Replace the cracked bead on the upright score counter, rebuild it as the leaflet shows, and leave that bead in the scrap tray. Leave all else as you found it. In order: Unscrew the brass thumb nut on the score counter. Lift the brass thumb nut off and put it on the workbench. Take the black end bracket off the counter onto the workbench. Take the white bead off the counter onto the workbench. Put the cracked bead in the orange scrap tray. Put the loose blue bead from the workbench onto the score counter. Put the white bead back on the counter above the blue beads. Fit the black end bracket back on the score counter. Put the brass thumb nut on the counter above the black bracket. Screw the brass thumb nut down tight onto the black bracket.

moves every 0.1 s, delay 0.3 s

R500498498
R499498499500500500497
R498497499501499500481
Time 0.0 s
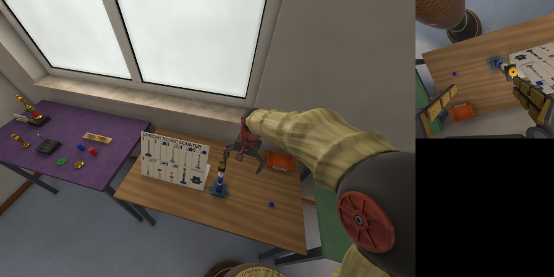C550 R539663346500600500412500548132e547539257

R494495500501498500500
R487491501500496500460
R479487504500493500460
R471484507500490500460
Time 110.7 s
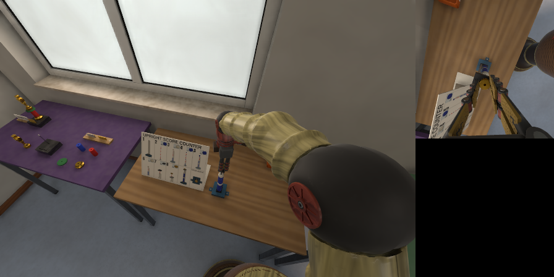C550 R519670351500600500499500400026e539545265

R501499499500557500500
R501499499501557500500
R501499499501557500500
R501499499501557500500
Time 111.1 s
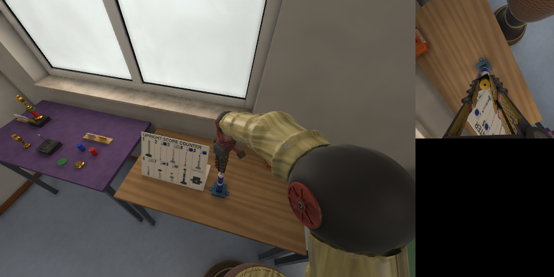C550 R519670351500600499426500433026e539545265

R501499499501557500500
R501499499501557500500
R501499499501557500500
R501499499501556500500
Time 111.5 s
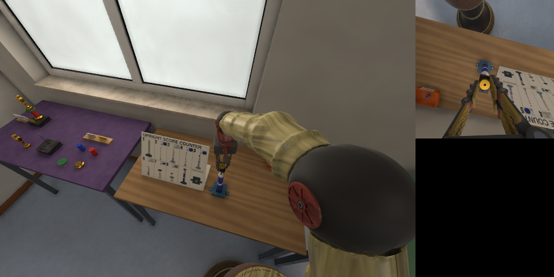C550 R519670351500600499400500509026e539545265

R501499499501556500500
R501499499501557500500
R501499499501557500500
R501499499501557500500
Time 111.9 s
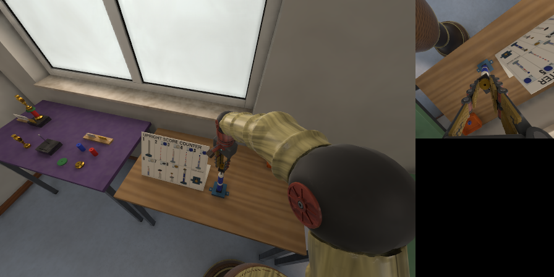C550 R519670351500600499439500580026e539545265

R501499499501557500500
R501499499501556500500
R501499499501551500500
R501499499501545500510
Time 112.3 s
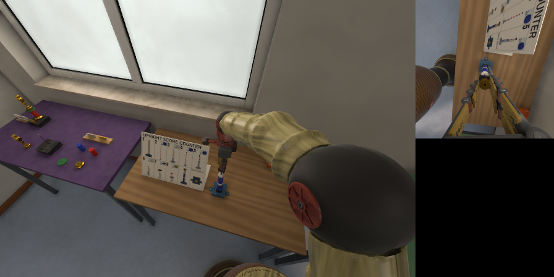C550 R519671351500600499518501598026e539545265

R501498499500531500509
R501498499500518500500
hold
R501498498501502499500
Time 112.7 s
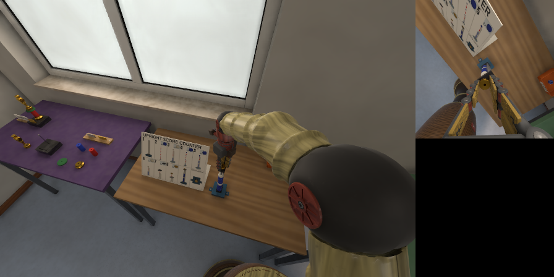C550 R519671351499600500580501560026e539545265

hold
hold
hold
hold
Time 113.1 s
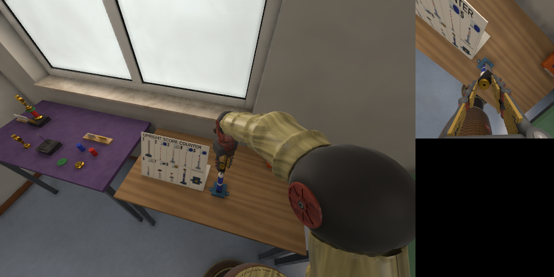C550 R519671351500600500589500546035e539545264

R501498499500477500500
R501498499500454500500
R500498498500444500500
R500499498500444500500
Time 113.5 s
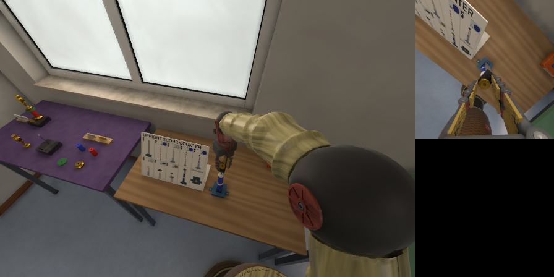C550 R519671351500600500587500549035e539545264

R500499498500444500500
R501498499500443500500
R501498499500443500500
R501498499500443500500
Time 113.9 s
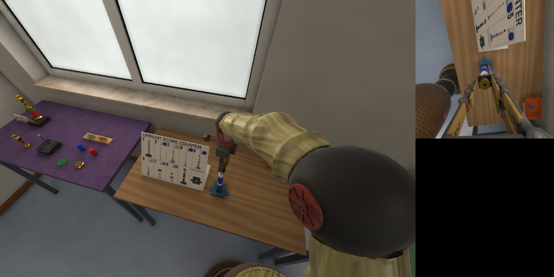C550 R519671351500600500525500597035e539545264

R500498498500444500500
R500498498500444499500
R500498498500443499500
R500498499500443500500
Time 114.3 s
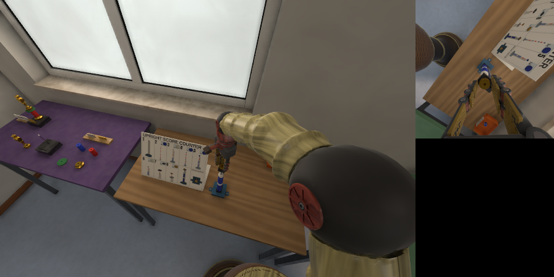C550 R519671351500600500446500584035e539545264

R501498499500444500500
R501498499500444500500
R501499498500443499500
R500498498500443499500
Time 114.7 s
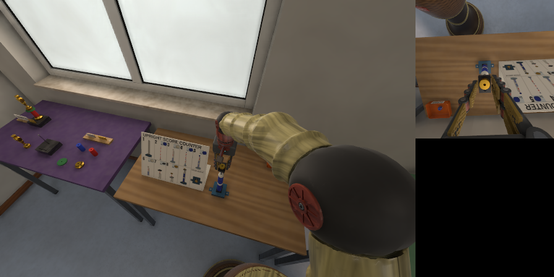C550 R519671351500600500401500517035e539545264

R500498498500444500500
R500498499500444500500
R501499499500443500500
R501498499500443500500
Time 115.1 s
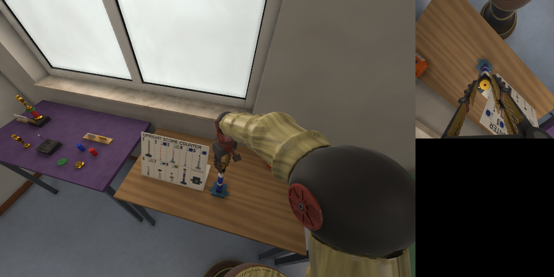C550 R519671351500600500421500439035e539545264

R501498498500444500500
R500498498500444499500
R500498498500443499500
R500498499500443500500
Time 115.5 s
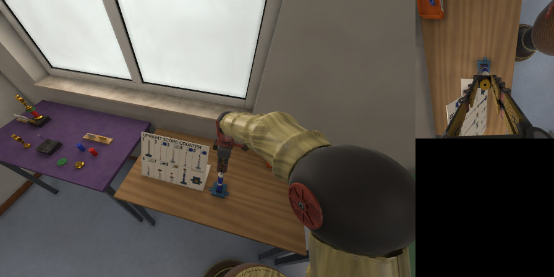C550 R519671351500600500491500400035e539545264

R501499499500444500500
R501499498500444500482
R500498498500443500500
R500498498500447500500
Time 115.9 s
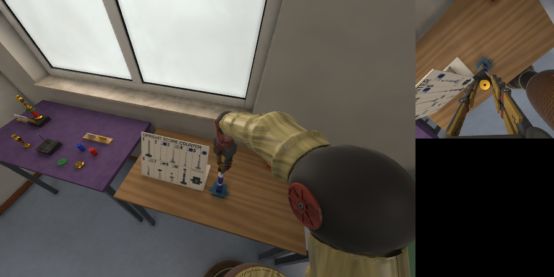C550 R519671351500600500567500426035e539545264

R500498499500466500500
hold
R501498498
hold
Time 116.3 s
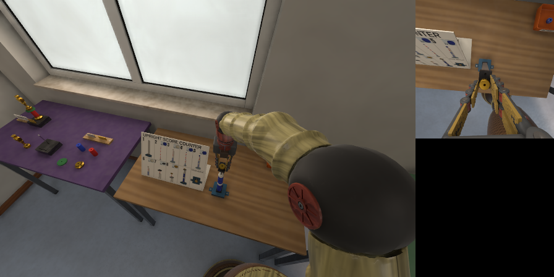C550 R519671351500600500600500494027e539545264

hold
hold
R501498498500523500500
R501498498500546500500
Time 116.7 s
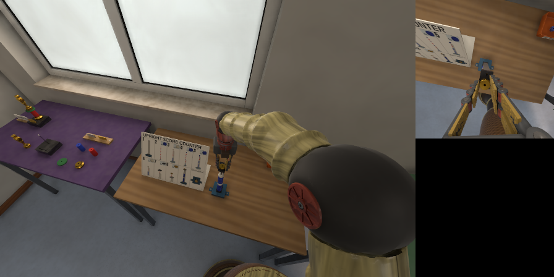C550 R519671351500600500600500498026e539545264

R501498498500556500500
R501498498501556500500
R501498498501557500500
R501498498500557500500
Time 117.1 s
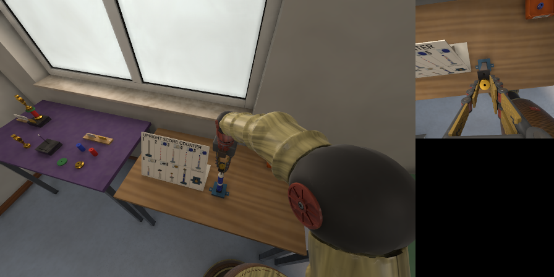C550 R519671351500600500590500457026e539545264

R501498498500557501500
R501498498500557501500
R500498498500557500500
R500498499500556500500
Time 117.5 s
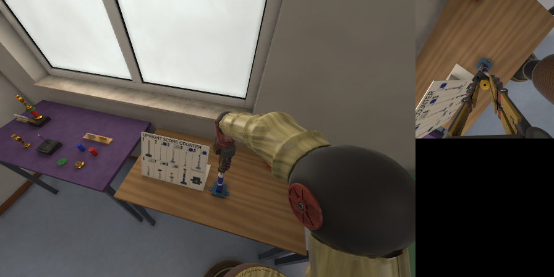C550 R519671351500600500530500404026e539545264

R500498499500556500500
R500498499501557500500
R500498499501557500500
R501498499501557500500
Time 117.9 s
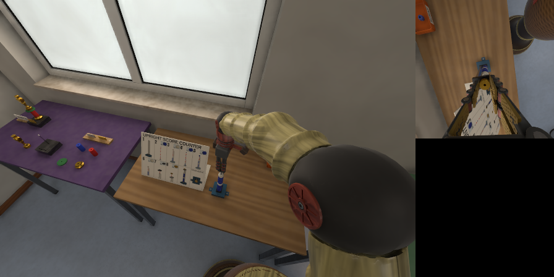C550 R519671351500600500450500413026e539545264

R501498499501557500500
R501498499501557500500
R501498499501557500500
R501498499501557500500
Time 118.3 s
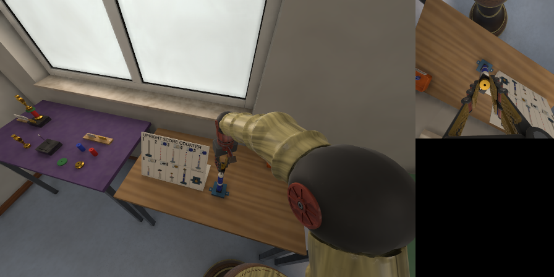C550 R519671351500600500402500479026e539545265

R501498499501556500500
R501498499501556500500
R501498499501557500500
R501498499501557500500
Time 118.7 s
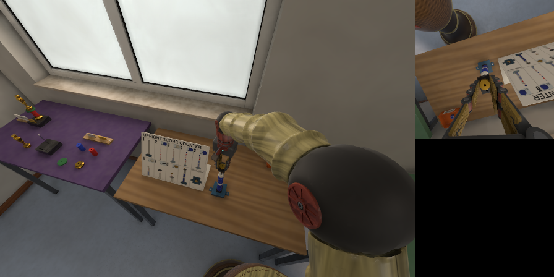C550 R519671351500600500418500558026e539545265

R501498499501557500500
R502498499501557500500
R502498499501557500500
R502498499501556500500
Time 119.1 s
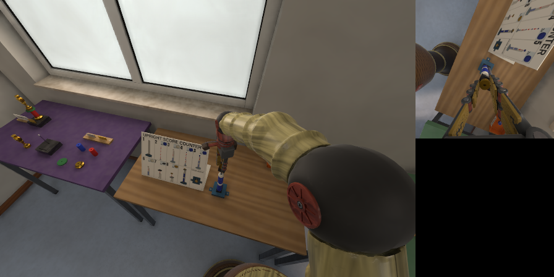C550 R519671351500600499487501599026e539546265

R502498499501551500500
R502498499501544500510
R501498499500531499509
R501498498500518499500
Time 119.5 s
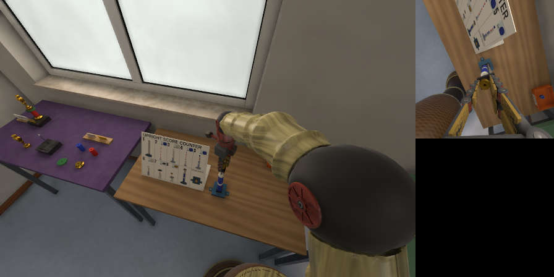C550 R519671351499600499563501578026e540546265

R501498498501508500500
hold
R500498498500500500500
hold
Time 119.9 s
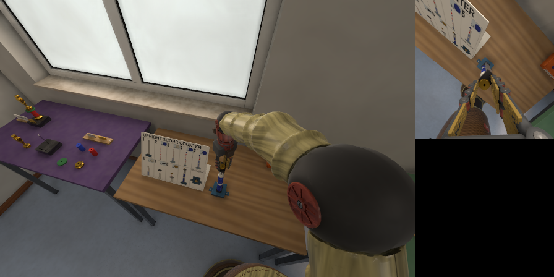C550 R519671351500600500588500547036e539546265

hold
hold
hold
hold
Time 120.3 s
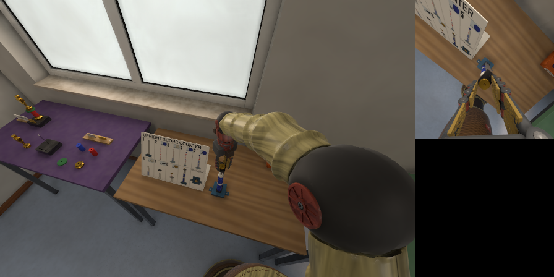C550 R519671351500600500589500546035e539546264

hold
R501498498
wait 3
R500499498500477500500
R500499498500454500500
R501498498500444500500
R501498499500444500500
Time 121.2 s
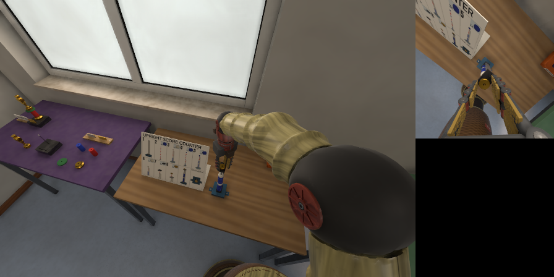C550 R519671351500600500589500546035e539545264

R501498499500443500500
R500498498500443500500
R500498498500444500500
R500498498500444500500
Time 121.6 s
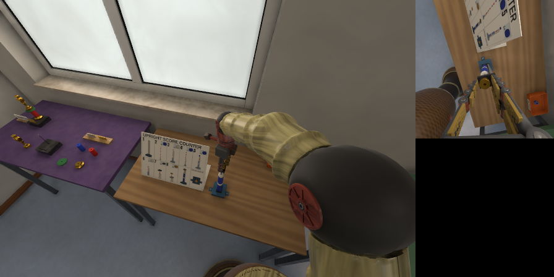C550 R519671351500600500535500594035e539545264

R501498499500443500500
R501498499500443500500
R501498499500444500500
R500499498500444500500
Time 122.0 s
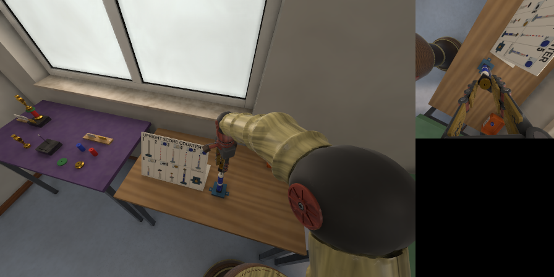C550 R519671351500600500455500589035e539545264

R500498498500443500500
R500498498500443500500
R501498499500444500500
R501499499500444500500
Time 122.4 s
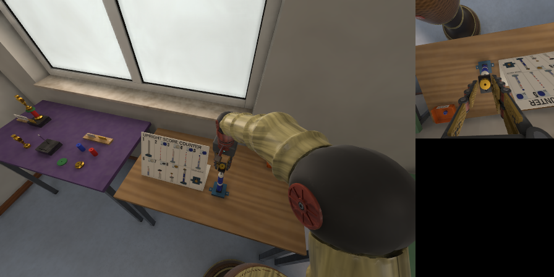C550 R519671351500600500404500527035e539545264

R501498499500443500500
R500498498501443500500
R500498498501444500500
R500498498500444499500
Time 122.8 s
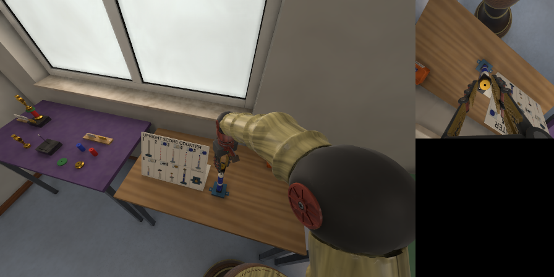C550 R519671351500600500415500448035e539546264

R501498499500443499500
R501499499500443500500
R501499498500444500500
R500498498500444500500
